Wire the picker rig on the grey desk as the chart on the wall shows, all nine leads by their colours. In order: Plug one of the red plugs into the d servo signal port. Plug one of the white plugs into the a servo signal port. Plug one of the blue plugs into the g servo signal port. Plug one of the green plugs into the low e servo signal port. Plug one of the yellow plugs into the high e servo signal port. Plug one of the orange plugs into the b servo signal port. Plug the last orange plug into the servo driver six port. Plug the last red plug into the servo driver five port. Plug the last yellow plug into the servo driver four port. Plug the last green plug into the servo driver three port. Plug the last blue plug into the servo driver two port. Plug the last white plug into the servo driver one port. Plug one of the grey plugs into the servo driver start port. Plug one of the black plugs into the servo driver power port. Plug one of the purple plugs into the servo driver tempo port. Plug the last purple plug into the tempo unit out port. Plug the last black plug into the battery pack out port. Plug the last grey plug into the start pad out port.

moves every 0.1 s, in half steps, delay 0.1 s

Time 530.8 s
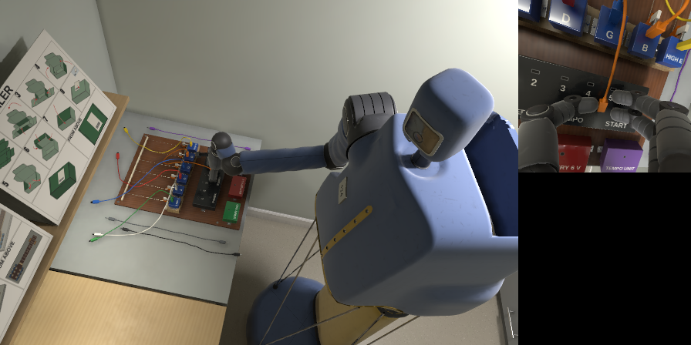C556 R493877499485598516497484599019t500479659i515520660m485520660e619833490

R503496497495496514500
R503496497496496513500
R501496499496496513500
R500498500496496513500
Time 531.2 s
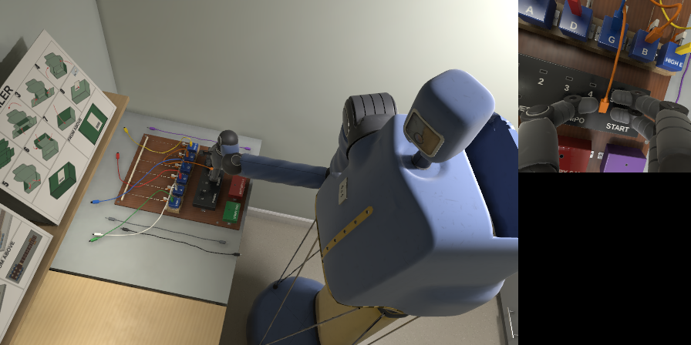C556 R493876499475596510495488599019t500479659i515520660m485520660e618842462

R501498499498496514500
R503496500496496516500e431516339
R503496497496496516500e413506349
R503498497496496516500e404496371
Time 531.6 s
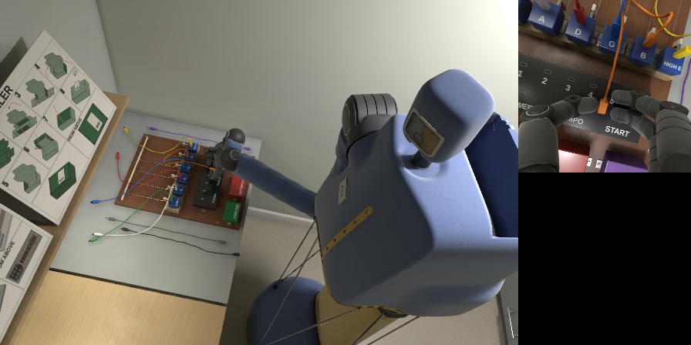C556 R493876499463593505492492599019t500479659i515520660m485520660e604846427

R503500497498498509500
R501500499500500503500
hold
hold
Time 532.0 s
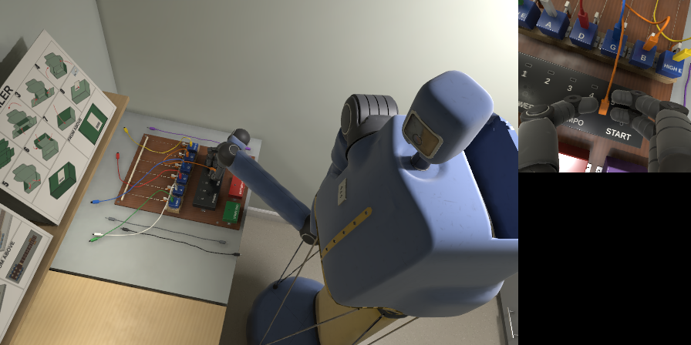C556 R493876499459591503492493599019t500479659i515520660m485520660e595845416

hold
hold
hold
R501488499e510500512
